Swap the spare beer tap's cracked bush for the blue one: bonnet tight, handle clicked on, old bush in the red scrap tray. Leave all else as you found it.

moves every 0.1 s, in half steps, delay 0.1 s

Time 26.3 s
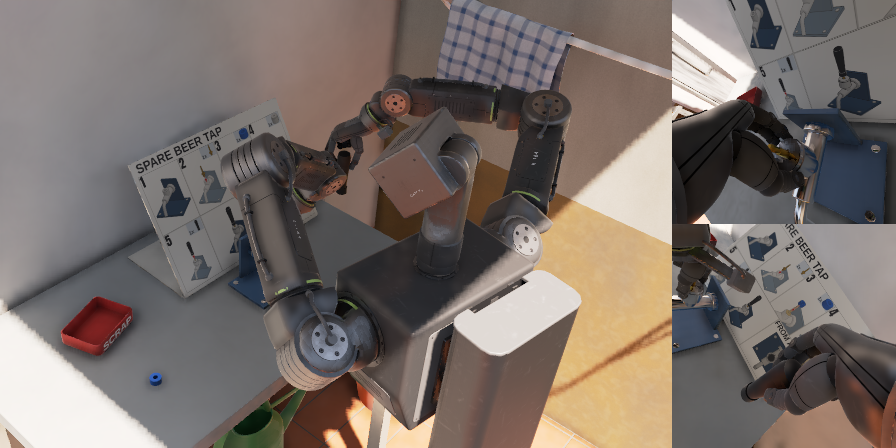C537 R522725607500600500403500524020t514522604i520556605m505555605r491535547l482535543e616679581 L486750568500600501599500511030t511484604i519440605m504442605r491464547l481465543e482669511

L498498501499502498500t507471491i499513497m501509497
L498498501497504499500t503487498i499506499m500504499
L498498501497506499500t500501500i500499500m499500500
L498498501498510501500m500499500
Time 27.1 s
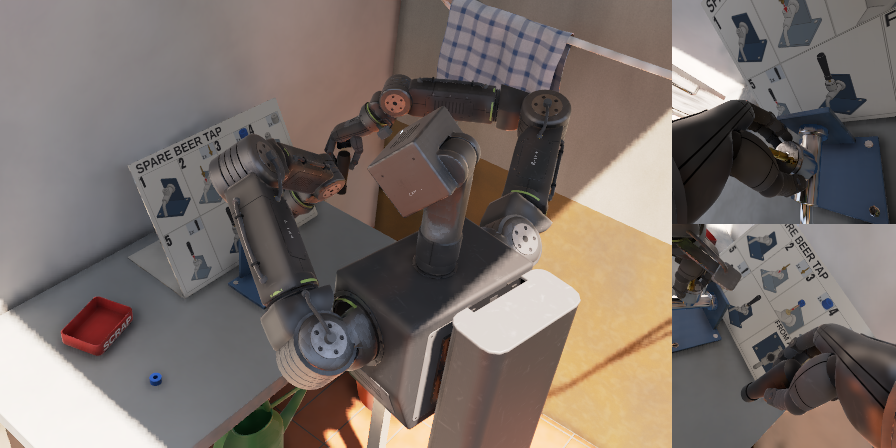C537 R522725608500600500403500524020t514522604i520556605m505555605r491535547l482535543e616679581 L486750569500600500598500482039t511489605i519437605m504438605r491464547l481465543e474670507

L503498496499632498500t502501500r500501503
L504498496502640499500t502499500r500501505l501502505e386534425
L504498496502642499500t501498500i501500500l500501502
L500500496502642499500r500500503l500500501
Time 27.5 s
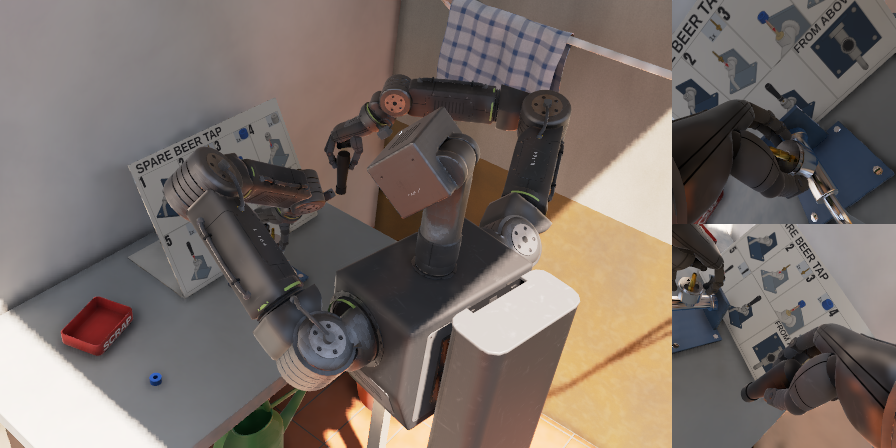C537 R522725608500600500403500524020t514522604i520556605m505555605r491535547l482535543e616679581 L486750569500600499557499418042t513489605i519434605m505434605r491466552l482467547e457673496

L500500496502636499500l500500501
L500498496501630497500r500500502
L501498497501624497500l501500501
L501496502504618498500l501500501e453592479
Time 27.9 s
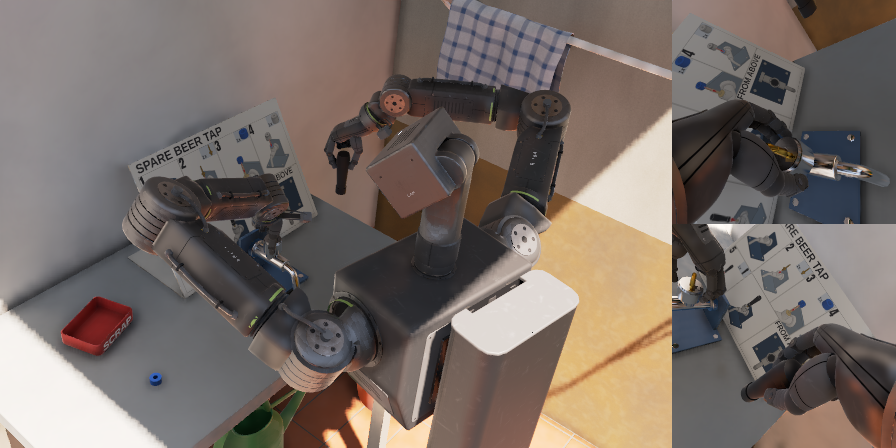C537 R522725608500600500403500524020t514522604i520556605m505555605r491535547l482535543e616679581 L486750568499600498483498402041t513488605i520434605m505434605r491466554l482467548e447678486

L501496502503618496500r500500501l500500501e458632492
L499498498503624496500l500500501
Rt501514496i500494499r500501499 L500500496502620495500r500501501
L502498495502586495500
